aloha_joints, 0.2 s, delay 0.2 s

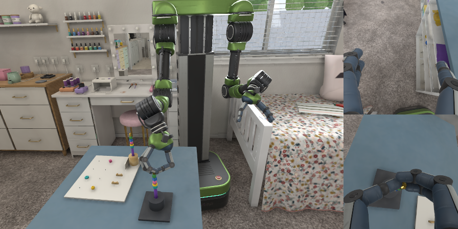R joints 14 30 79 29 -84 58, 767 -350 878, 65 -29 -70, 0 -93 38, 0, tips 0 -7 127, 12 1 127, -12 13 131. L joints 4 -12 134 51 -85 70, 509 142 920, 75 -13 -64, -18 -98 0, 126, tips 0 75 145, 12 -74 147, -12 -74 147. Torso joints 546. Camera 1308 -350 1333, -91 11 -40, 13 99 -3
[0.076, -0.201, 2.334, 0.882, -1.486, 1.215, 1.00, 0.000, 0.075, 0.145, 0.012, -0.074, 0.147, -0.012, -0.074, 0.147, 0.237, 0.526, 1.387, 0.506, -1.459, 1.013, 0.00, 0.000, -0.007, 0.127, 0.012, 0.001, 0.127, -0.012, 0.013, 0.131, 0.546]

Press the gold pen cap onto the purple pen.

[0.075, -0.199, 2.333, 0.881, -1.487, 1.217, 1.00, 0.000, 0.075, 0.145, 0.012, -0.074, 0.147, -0.012, -0.074, 0.147, 0.239, 0.527, 1.384, 0.509, -1.464, 1.012, 0.00, 0.000, 0.002, 0.123, 0.012, -0.002, 0.125, -0.012, -0.003, 0.121, 0.546]
